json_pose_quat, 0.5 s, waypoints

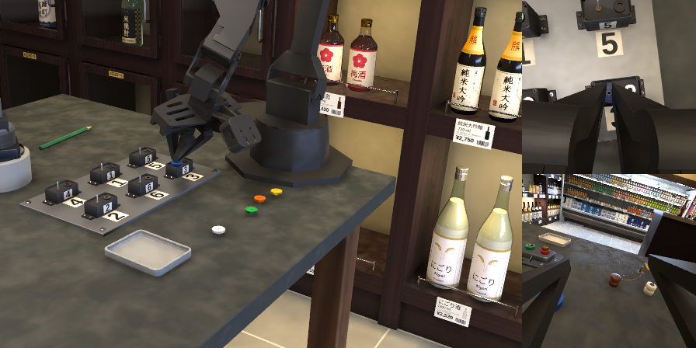R 295 -564 1051, 75 66 -7, 64 -70 31, 66. L 68 268 887, -38 -18 -91, -43 90 0, 5. Camera 1042 -35 1278, -84 39 -38, 40 92 5
{"right": {"position": [0.295, -0.564, 1.051], "rotation": [0.137, -0.635, -0.362, -0.668], "gripper": 0.066}, "left": {"position": [0.068, 0.268, 0.887], "rotation": [0.209, 0.214, -0.953, 0.048], "gripper": 0.005}}

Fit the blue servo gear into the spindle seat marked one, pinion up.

{"right": {"position": [0.295, -0.563, 1.051], "rotation": [0.137, -0.635, -0.362, -0.669]}, "left": {"position": [0.068, 0.268, 0.892], "rotation": [0.206, 0.242, -0.947, 0.054], "gripper": 0.000}}
